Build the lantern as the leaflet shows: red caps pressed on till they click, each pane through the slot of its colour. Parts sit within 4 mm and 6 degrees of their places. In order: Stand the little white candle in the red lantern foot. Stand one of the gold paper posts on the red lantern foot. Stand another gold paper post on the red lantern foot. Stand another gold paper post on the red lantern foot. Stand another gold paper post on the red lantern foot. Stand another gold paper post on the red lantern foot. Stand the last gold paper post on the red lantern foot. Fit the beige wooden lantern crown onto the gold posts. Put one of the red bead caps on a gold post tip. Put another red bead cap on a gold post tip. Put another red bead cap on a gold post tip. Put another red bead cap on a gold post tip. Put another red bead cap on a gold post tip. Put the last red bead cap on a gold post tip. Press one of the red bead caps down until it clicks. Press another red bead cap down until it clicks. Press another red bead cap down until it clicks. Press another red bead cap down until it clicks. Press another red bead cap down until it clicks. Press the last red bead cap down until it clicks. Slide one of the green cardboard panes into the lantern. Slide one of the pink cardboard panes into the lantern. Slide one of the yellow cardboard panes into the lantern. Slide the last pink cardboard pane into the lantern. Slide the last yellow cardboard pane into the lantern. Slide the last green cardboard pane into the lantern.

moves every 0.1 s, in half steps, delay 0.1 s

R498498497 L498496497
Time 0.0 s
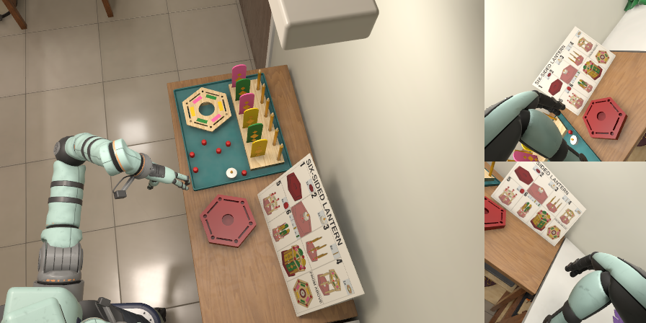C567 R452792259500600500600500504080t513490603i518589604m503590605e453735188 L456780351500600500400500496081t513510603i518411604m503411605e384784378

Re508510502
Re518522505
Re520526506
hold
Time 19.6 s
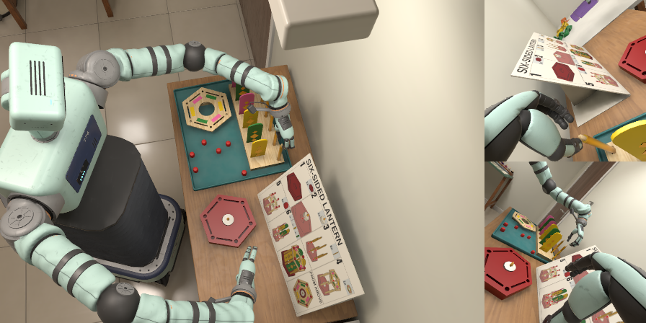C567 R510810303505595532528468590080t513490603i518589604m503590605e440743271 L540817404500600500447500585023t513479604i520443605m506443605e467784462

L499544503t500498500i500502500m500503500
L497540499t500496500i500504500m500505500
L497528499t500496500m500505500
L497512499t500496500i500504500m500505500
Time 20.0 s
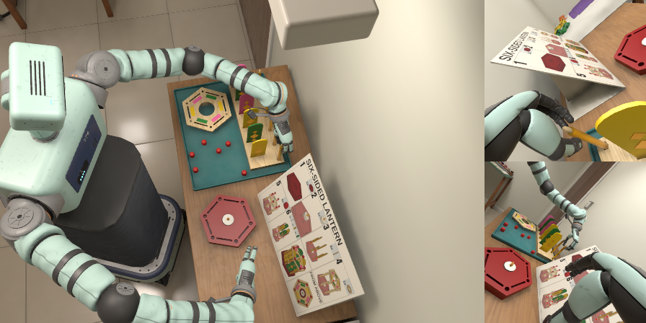C567 R510811303505595532528468590080t513490603i518589604m503590605e440743271 L540827404500600500447500585020t513477604i520444605m506445605e465788461

L497502499t500497500i500504500m500505500
Lt500497500i500504500m500505500
Lt500497500i500504500m500505500
Lt500497500i500504500m500505500
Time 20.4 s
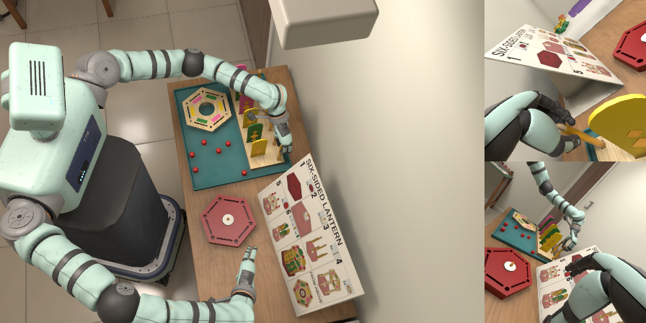C567 R510810303505595532528468590080t513490603i518589604m503590605e440743271 L540829404500600500447500585010t513473604i520449605m506451605e465789460

Lt500501500i500504500m500501499
Li500505500m500500499
Li500505500
Lt500496500i500500499m500502500
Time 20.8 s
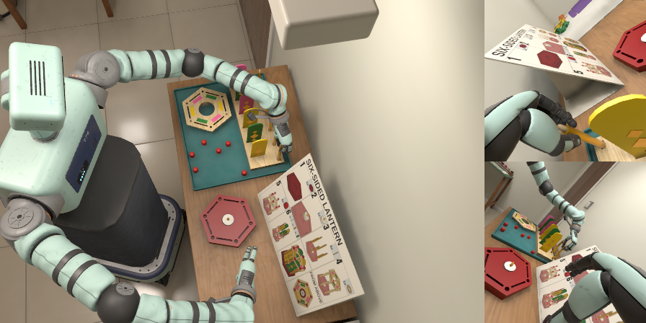C567 R510811303505595532528468590080t513490603i518589604m503590605e440743271 L540829404500600500447500585008t513474605i520453606m506453605e465789460

Li500499499
L496494500t500496499
L496482500
L497466499
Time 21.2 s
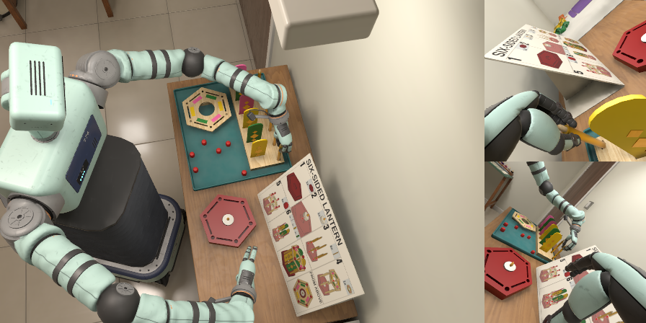C567 R510811303505595532528468590080t513490603i518589604m503590605e440743271 L540829404500600500447500585007t513473605i520453605m506454606e465789460

L494456494
L488452484
L472452461500504500500
L457454437500506500500
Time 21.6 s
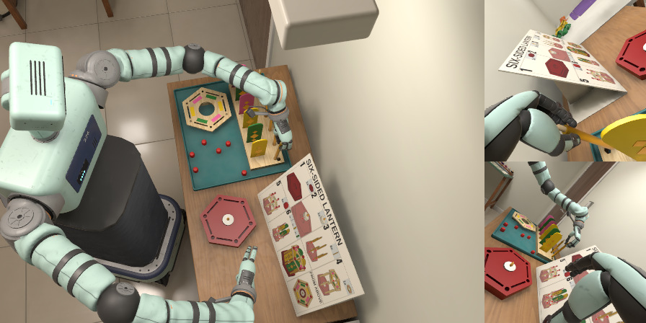C567 R510810303505595532528468590080t513490603i518589604m503590605e440743271 L539821403501600500447500585007t513473604i520453605m506454606e466785462

L448460426500506500500
L442468421500508500500
L440474417500508500500
L437478417498510501500
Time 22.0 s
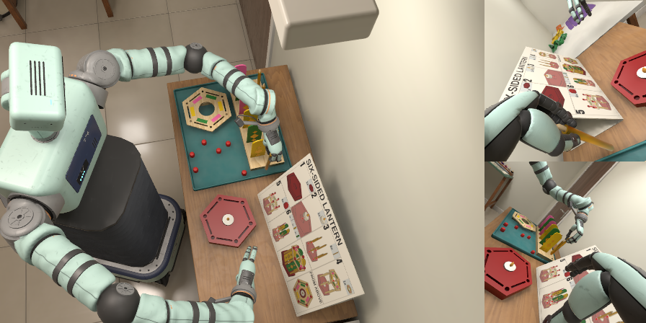C567 R510811303505595532528468590080t513490603i518589604m503590605e440743271 L528812387501600500451500587007t513473604i520453605m506454606e468783460

L436484420498510501500
L435490418500510500500
L434494419500510500500
L432500420500510500500e508516450
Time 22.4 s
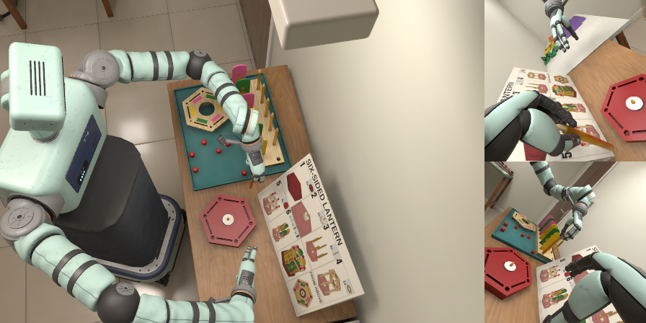C567 R510811303505595532528468590080t513490603i518589604m503590605e440743271 L515810369501600500457500590007t513473604i520453605m506454606e471783452

L431504423497510499500
L432510425497510499500
L432516427500508500500
L431524430500508500500
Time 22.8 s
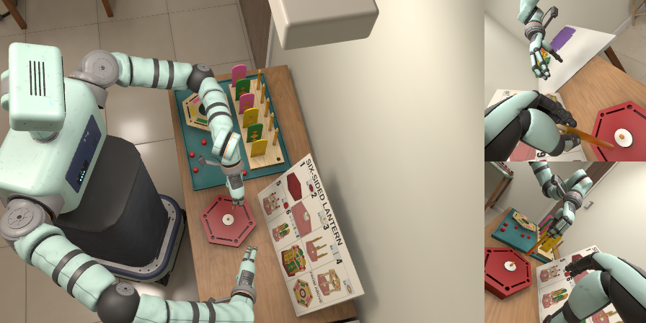C567 R510811303505595532528468590080t513490603i518589604m503590605e440743271 L500811351501600500464501593007t513473604i520453605m506454606e472786442

L432532432500508500500
L438538440500506500500
L455534460498504501500
L473528480
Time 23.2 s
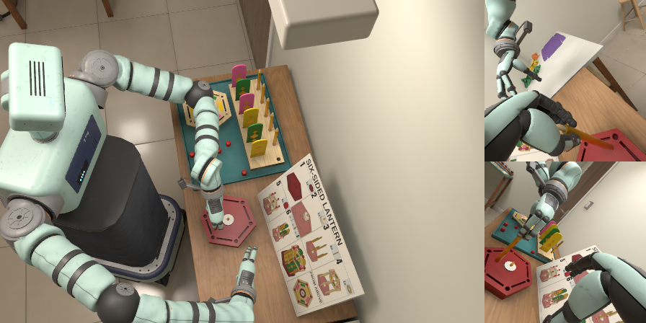C567 R510811303505595532528468590080t513490603i518589604m503590605e440743271 L486819336501600500469500595007t513473604i520453605m506454606e471791430

L488514493499502498500
hold
hold
hold
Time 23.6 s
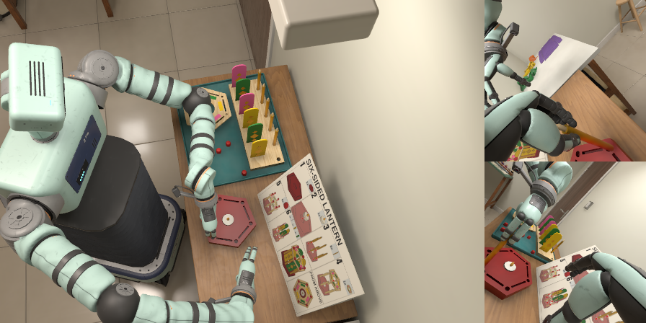C567 R510811303505595532528468590080t513490603i518589604m503590605e440743271 L483823333502600500471501596007t513473604i520453605m506454606e470794427

hold
hold
L498498504
L499498506
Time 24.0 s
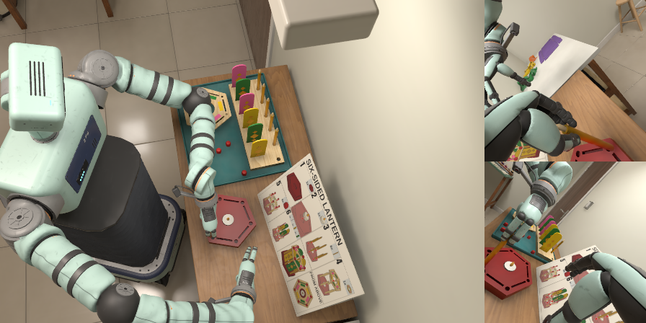C567 R510811303505595532528468590080t513490603i518589604m503590605e440743271 L483823333502600500471501596007t513473604i520453605m506454606e470794427

hold
hold
hold
L502498499
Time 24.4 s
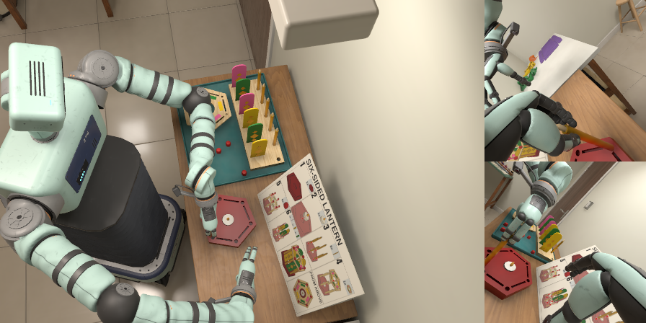C567 R510811303505595532528468590080t513490603i518589604m503590605e440743271 L483823334502600500471501596007t513473604i520453605m506454606e470794428

L507500496
L508502495
L506502494
L502502496
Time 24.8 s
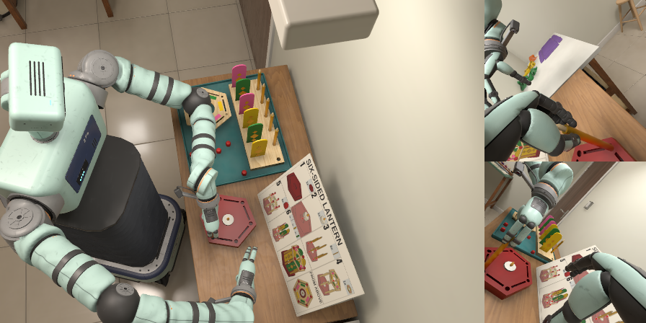C567 R510811303505595532528468590080t513490603i518589604m503590605e440743271 L484824333502600500471501596007t513473604i520453605m506454606e470794427

L500504500
L498508504
L496510505
L492510505
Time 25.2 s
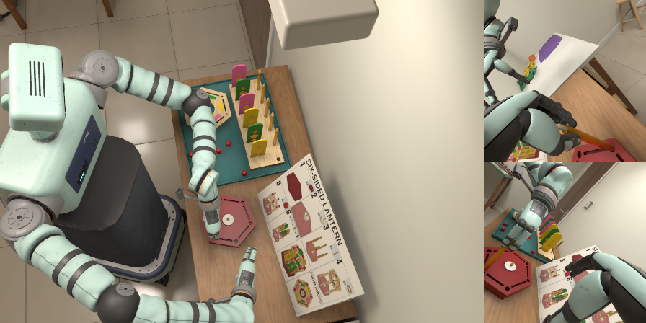C567 R510811303505595532528468590080t513490603i518589604m503590605e440743271 L485825332502600500471501596007t513473604i520453605m506454606e469795426

L488510508
L493506507
hold
L497498502
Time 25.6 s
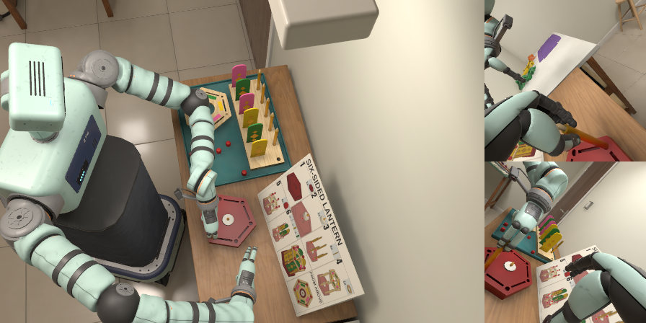C567 R510810303505595532528468590080t513490603i518589604m503590605e440743271 L484828333502600500471501596007t513472604i520453605m506454606e468796427

hold
Lt500499500
Lm500501500
L498498501t500501500i500499500m500499500
Lt500501500i500498500m500498500
Lt500502500i500497500m500497500
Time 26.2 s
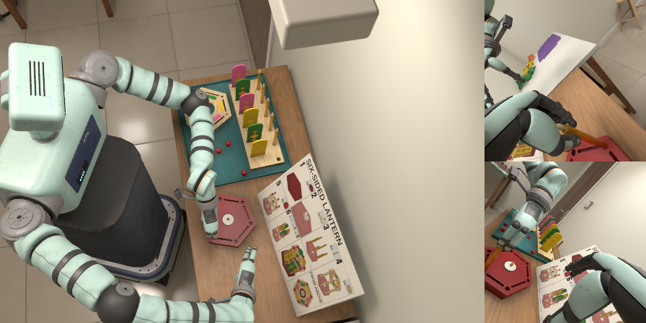C567 R510811303505595532528468590080t513490603i518589604m503590605e440743271 L483828333502600500471501596008t513473604i520452605m506454606e468796427

Lt500503500i500497500m500497500
Lt500504500i500495500m500493500
Lt500502500i500495500m500493500
hold
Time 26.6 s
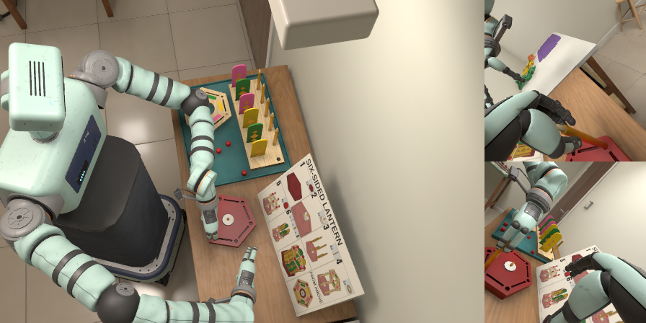C567 R510811303505595532528468590080t513490603i518589604m503590605e440743271 L483828333502600500471501596016t513477604i520448605m506448606e468796427

hold
L498494501t500502500i500497500m500498499
L498480501
L499464503
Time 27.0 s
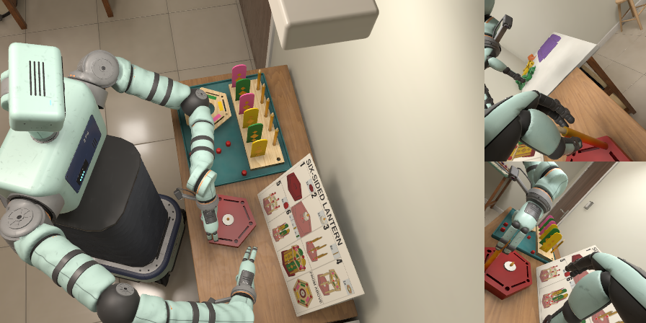C567 R510811303505595532528468590080t513490603i518589604m503590605e440743271 L483827333502600500471501596021t513477604i520444605m506444605e468796427

L500452504m500499500e511482495
L505444508
L526444526
L547448544501498502500
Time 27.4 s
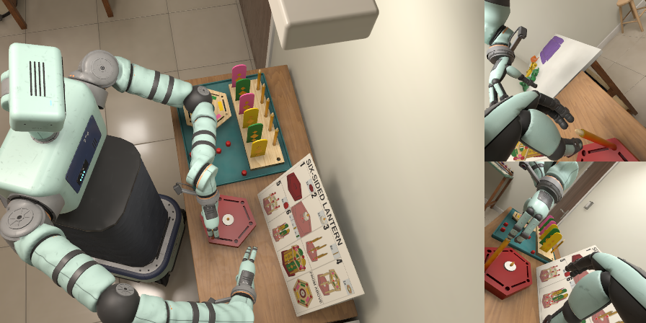C567 R510811303505595532528468590080t513490603i518589604m503590605e440743271 L485817334502600500471501596023t512479604i520443605m506443605e471792427

L559456559
L564464570500498500500
L566472577
L564478580500496500500
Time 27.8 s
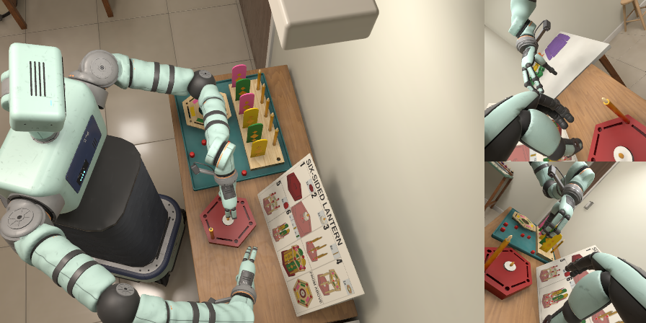C567 R510811303505595532528468590080t513490603i518589604m503590605e440743271 L499808348501600500469500595023t512479604i520443605m506443605e474785437

L560484583
L560490585500496500500e490496547
L555494586e488500544
L552496588500498500500
